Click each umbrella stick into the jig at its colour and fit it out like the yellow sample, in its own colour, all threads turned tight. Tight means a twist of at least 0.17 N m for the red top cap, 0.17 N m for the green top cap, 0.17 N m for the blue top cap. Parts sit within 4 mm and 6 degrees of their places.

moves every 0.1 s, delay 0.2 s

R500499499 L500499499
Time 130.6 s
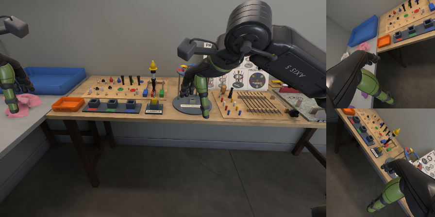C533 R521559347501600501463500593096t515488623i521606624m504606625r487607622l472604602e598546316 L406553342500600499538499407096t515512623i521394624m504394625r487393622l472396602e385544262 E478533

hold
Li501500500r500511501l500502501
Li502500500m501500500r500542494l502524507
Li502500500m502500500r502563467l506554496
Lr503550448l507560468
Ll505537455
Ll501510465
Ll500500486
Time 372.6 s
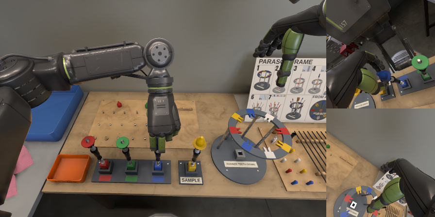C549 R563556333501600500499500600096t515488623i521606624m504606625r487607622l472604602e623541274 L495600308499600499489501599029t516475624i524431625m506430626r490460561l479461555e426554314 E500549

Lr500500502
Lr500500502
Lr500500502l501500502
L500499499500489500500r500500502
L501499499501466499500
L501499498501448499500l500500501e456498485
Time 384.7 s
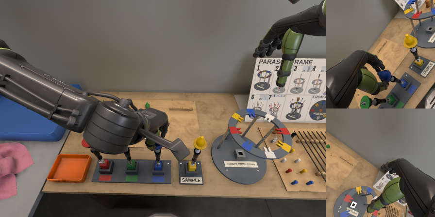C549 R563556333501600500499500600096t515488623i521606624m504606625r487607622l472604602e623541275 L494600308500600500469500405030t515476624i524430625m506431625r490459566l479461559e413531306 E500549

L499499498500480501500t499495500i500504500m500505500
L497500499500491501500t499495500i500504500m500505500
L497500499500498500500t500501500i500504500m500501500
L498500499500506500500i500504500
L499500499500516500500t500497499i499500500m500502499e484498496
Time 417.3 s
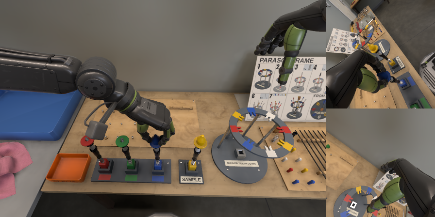C549 R563554333501600500499500600096t515488623i521606624m504606625r487607622l472604602e622541275 L494599308500600499400500501017t515470625i523439626m506437625r490459565l479461559e398533297 E500549

Lm500514494r500500497l501500497
hold
L500498499r500500497l500500498
Li497513495l500500498
hold
Lr500499498l500499498
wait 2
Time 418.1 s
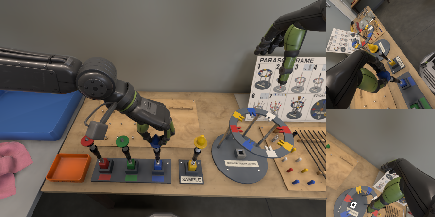C549 R563554333501600500499500600096t515488623i521606624m504606625r487607622l472604602e622541275 L494599308500600499400500501015t515469624i523440625m507437625r490459558l479460553e398533297 E500549

L500498499500508500500t503470488i498514495r499499499l500499499
L500498499500515500500
L500499499500519500500
L500499499500519499500i497515494m499514493r500499499l500499499e507512508
L500499499500518500500
L499499499500517500500t497470487m499513494r500499499
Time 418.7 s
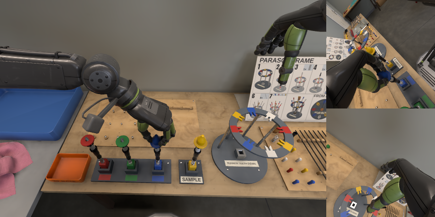C549 R563554333501600500499500600096t515488623i521606624m504606625r487607622l472604602e622541275 L494599308500600499402500519015t518469625i524439625m507438625r490458557l478459551e399537299 E500549

L499499498500513500500
L499499498500509500500
L499499499500506500500t493471488i498517494
L499499499500504500500
L499499499500503500500t491472488
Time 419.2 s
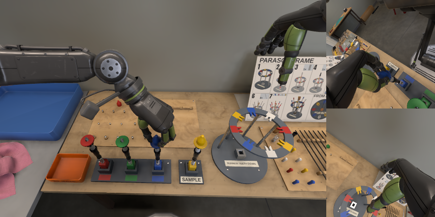C549 R563554333501600500499500600096t515488623i521606624m504606625r487607622l472604602e622541275 L494599308500600499410500543014t522468624i523438625m505439625r490457556l478458550e403541302 E500549

hold
L499499498500502500500t490472488i497516494
hold
Lt489472488
hold
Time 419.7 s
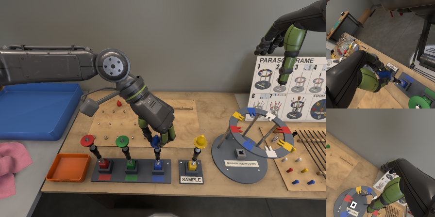C549 R563554333501600500499500600096t515488623i521606624m504606625r487607622l472604602e622541275 L494599308500600499412500547013t522468624i525439626m505439625r490457556l478458550e403542303 E500549

Lt489472488
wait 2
L500499499500503500500t488472487i496515494
L500498499500505500500
L499498499500505501500
hold
L499498498500503500500
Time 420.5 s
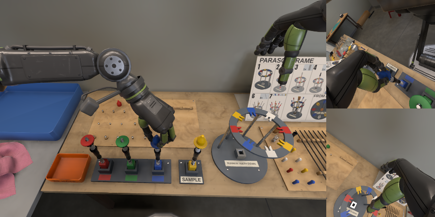C549 R563554333501600500499500600096t515488623i521606624m504606625r487607622l472604602e622541275 L494599308500600499413501550014t520468624i524439626m505439625r490457556l478458550e404543303 E500549

L499498498500503500500
Lt489471487i497516494
hold
hold
L500498500500493500500
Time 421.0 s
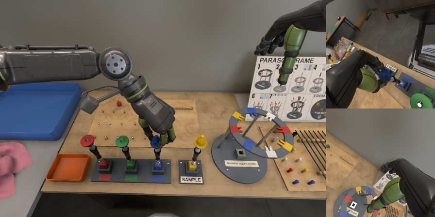C549 R563554333501600500499500600096t515488623i521606624m504606625r487607622l472604602e622541275 L494599308500600499415501553014t517468624i524439626m505439625r490457556l478458550e404543304 E500549

L500497501500486500500e493490494
L500497500501483501500
L500497500501482501500
L499497500500486500500t494472488
L499497500500490500500
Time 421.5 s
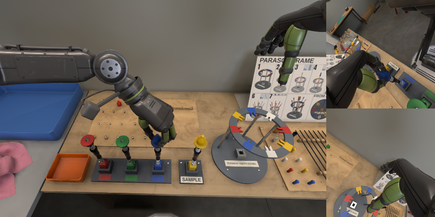C549 R563554333501600500499500600096t515488623i521606624m504606625r487607622l472604602e623541275 L495599308500600499407500537014t513468624i524440625m505438625r490457556l478458550e402540302 E500549

Lt498473489i497513495
L500497499501499500500
Lt500472489
hold
Lt501472489i497513495
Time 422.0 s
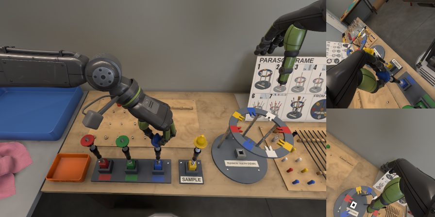C549 R563554333501600500499500600096t515488623i521606624m504606625r487607622l472604602e622541275 L495599308500600499402500521014t509468624i524441625m505437625r490457556l478458550e400538300 E500549

L499497498500500501500
L498497497t502472489
L498497497
Lt502478492i498510496m501512495
Lt500492498i499504499m500504499
L499497498500499500500t500501500i500499500m500499500
L499497498500500500500t499503500i500497500m499497500
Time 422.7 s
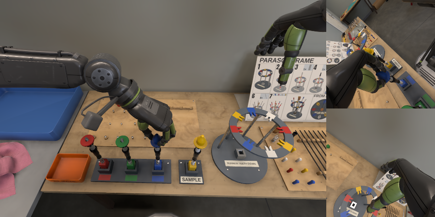C549 R563554333501600500499500600096t515488623i521606624m504606625r487607622l472604602e622541275 L494599308500600499402500521014t510469624i524441625m506437625r490457556l478458550e399537299 E500549

L499498499500502500500t499504500i500495500m500495500
L499499499t503508500i500489500m500491499r500502504l500502504
Lt504506500i499491500m501493499r500501503l500501503
Lt504503500i499495500m501498500r500502506l501502505
Lt503500500r500501504l501501503
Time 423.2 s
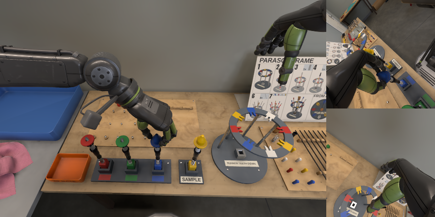C549 R563554333501600500499500600096t515488623i521606624m504606625r487607622l472604602e622541275 L494598308500600499402500522027t510474624i525434625m505431626r490458556l478459551e399537300 E500549

Lm500502500
Lr500500502l500500502
Lr500500502
L499500499r500500502l500500502
Lr500500502
Lr500500502l501500502
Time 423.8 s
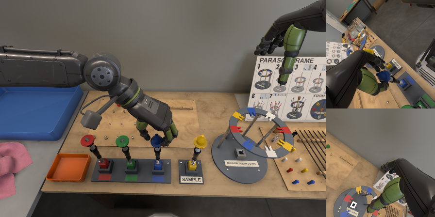C549 R563554333501600500499500600096t515488623i521606624m504606625r487607622l472604602e622541275 L494598308500600499402500522033t515477624i524429625m506429625r490460563l478461557e399538300 E500549

hold
hold
L499485499t500502500i500498500m500498500
L499472499e500485495
L498472503501497500500i500498500m500498500e499484494
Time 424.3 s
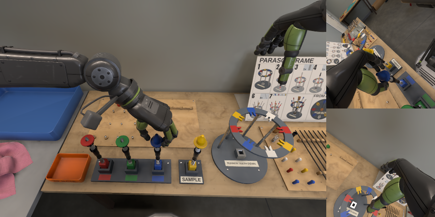C549 R563554333501600500499500600096t515488623i521606624m504606625r487607622l472604602e622541275 L494598308500600499402500522033t515477624i524429625m506429625r490460566l479461560e399538300 E500549

L497481510502493500500
L495496526503488500500
L492508541503484500500
L491517549503483500500e500504502
L491520550504483499500e504504504
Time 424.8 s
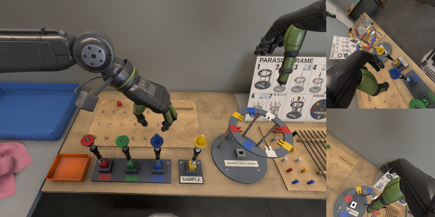C549 R563554333501600500499500600096t515488623i521606624m504606625r487607622l472604602e622541275 L493590316499600502400499509037t514479624i524427625m506427625r490460566l479461560e398532297 E500549

L492523547504484500500
L493525546504484500500
L494527545504484501500
L494530544504484501500e515508512
L494533542502484500500e517511513
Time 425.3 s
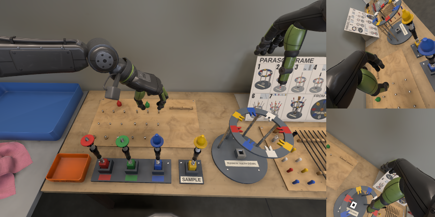C549 R563554333501600500499500600096t515488623i521606624m504606625r487607622l472604602e622541275 L488602343498600508402500478037t514479624i524427625m506427625r490460566l479461560e401536300 E500549

L493535540499484499500e516518513
L491534541498484498500e518522514
L489532542498484498500e518525513
L489531543498485498500e520527512
L489532543498486498500
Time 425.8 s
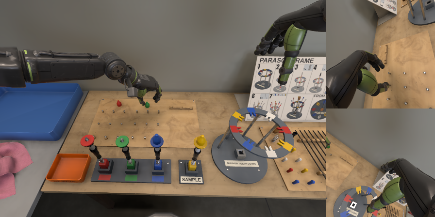C549 R563554333501600500499500600096t515488623i521606624m504606625r487607622l472604602e622541275 L484620366496600506413499450037t514479624i524427625m506427625r490460566l479461560e409544307 E500549

L490532543498485498500
L491533540499485498500
L493531530500487498500
L495528518500490498500
L498516508
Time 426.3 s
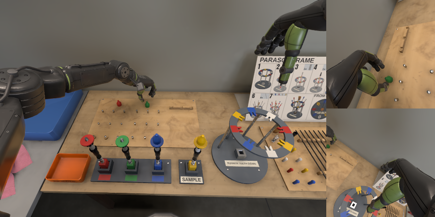C549 R563554332501600500499500600096t515488623i521606624m504606625r487607622l472604602e622540275 L478638388498600500430499429037t514479624i524427625m506427625r490460566l479461560e421560312 E500549

hold
hold
hold
L498502499500499500500
L497505499t501497500i500504500m500504500
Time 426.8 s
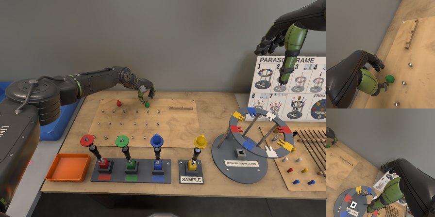C549 R563554332501600500499500600096t515488623i521606624m504606625r487607622l472604602e622540275 L477644391500600500434500425037t514479624i524427625m506427625r490460566l479461560e427568313 E500549

L498509498t501495500i500502500m500502500
L499511498t500497500i500503500m500503500
L499513498t500495499i500502499
L499513499500500500500t500501500i500501500
L500513499t500501500
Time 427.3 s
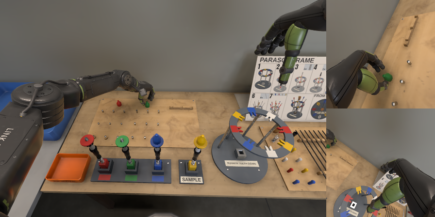C549 R563554332501600500499500600096t515488623i521606624m504606625r487607622l472604602e622541275 L477648391500600500435500424030t515475624i524430625m506430625r490460566l479461560e428570312 E500549

L500512499t500497500i500503500m500505500e511508500
L499507499t500496500i500504500e508504500
L499502499t500496500i500504500m500505500e504503500
L499501498500499500500t500496500i500504500m500505500
Li500504500m500505500
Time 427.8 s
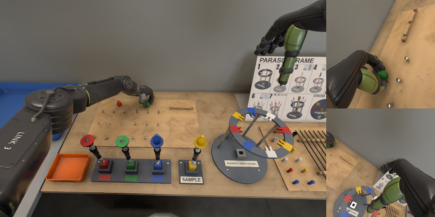C549 R563554332501600500499500600096t515488623i521606624m504606625r487607622l472604602e622541275 L477654392499600500435500424023t515473624i524434625m506435625r490460566l479461560e431575312 E500549

Lt500498500i500505500m500505500
L500501498500501500500t500497499i500501499m500501499
Lt500491498i499502499m500502498r500500498l500500498
Lt501485496i499504499m500504498r500500497
Lt501485496i499505499m500505498r500500497l501500497
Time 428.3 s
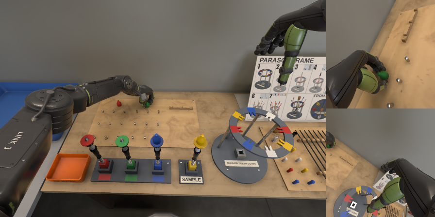C549 R563554333501600500499500600096t515488623i521606624m504606625r487607622l472604602e622541275 L477654392499600500435499424019t515472624i524437625m506439625r490460566l479461560e431575312 E500549

Lt501486496i499507498m500506498r500500497
L499499498m500507498r500500497l501499498
L499488495500503499500r500500497l500500498
L498474491499506499500t501489497i499506498m500505498r500500497l500500498
L494464481498510498500t501490498i499505499l500500498
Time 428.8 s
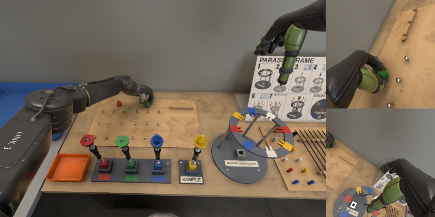C549 R563554333501600500499500600096t515488623i521606624m504606625r487607622l472604602e622541275 L477654391499600500435499424016t515470624i524437625m506439625r490460561l479460556e431575312 E500549

L492463469497515498500t500491498m499504498r500499497l500499498
L491464463498517498500t500490497l500499498
L492466461498517498500t500488497i499506498m500505498l500499498e466482489
L492468459497516498500t500487496i499507498r499499499e468481486
L493468459498516499500t500486496m500506498l500499499e471484486
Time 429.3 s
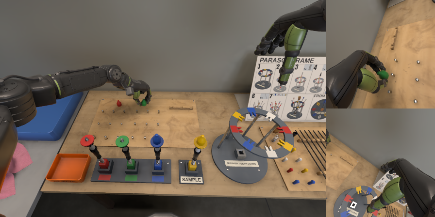C549 R563554332501600500499500600096t515488623i521606624m504606625r487607622l472604602e623541275 L474636378502600497419500442017t515470624i523437626m506439625r490459557l479459552e415565309 E500549

L494468458499515500500r500499499e474483486
L495470456500514500500r500499499e474485484
Re500497500 L496467457501512500500t501487496m500506497r500499499e476481483
L497470456501509501500
L499470456502506501500
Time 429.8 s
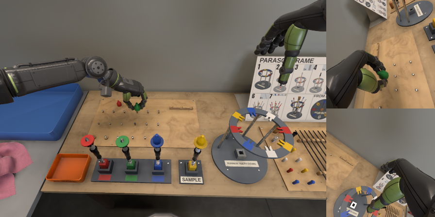C549 R563554333501600500499500600096t515488623i521606624m504606625r487607622l472604602e623541275 L472620356502600495406500466016t515469624i523437625m506439625r490458556l478458551e398555301 E500549

L500471457503504501500
L501471456502503501500e484482481
L501472455501502500500e485482480
L501474454
L500475455500500500500
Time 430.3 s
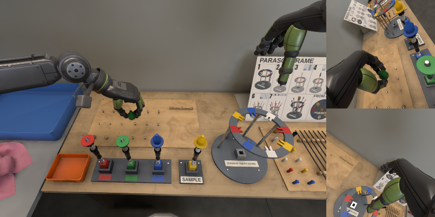C549 R563554333501600500499500600096t515488623i521606624m504606625r487607622l472604602e623541275 L472605333500600500403500474016t515469624i523437625m506439625r490457556l478458551e387545290 E500549

L499481462
L499487471
L500494484
L500498494t500489497m500505498r500499500
L500499499t500491498i500505499m500504499
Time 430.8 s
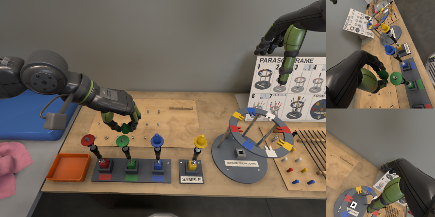C549 R563554333501600500499500600096t515488623i521606624m504606625r487607622l472604602e623541275 L472595314500600501403500474016t515469624i523437625m506439625r490457556l478458551e380540280 E500549

hold
hold
Li499505498
hold
L501498499
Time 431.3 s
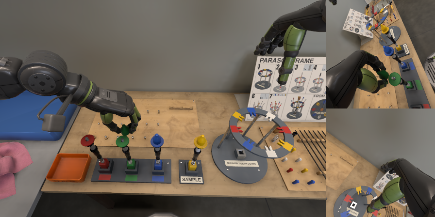C549 R563554333501600500499500600096t515488623i521606624m504606625r487607622l472604602e623541275 L472595314500600500403500475017t515470624i524437626m507439625r490457556l478458551e380540280 E500549

hold
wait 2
L499499498
L497500496
L496500494
L497500494
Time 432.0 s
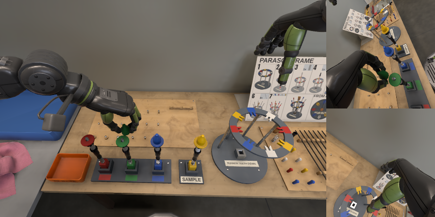C549 R563554333501600500499500600096t515488623i521606624m504606625r487607622l472604602e623541275 L472594313500600500403500475017t515470624i524437625m507439625r490457556l478458551e380540280 E500549

L497500494
L497500494
L497500494499500500500
L496499494
L497500495
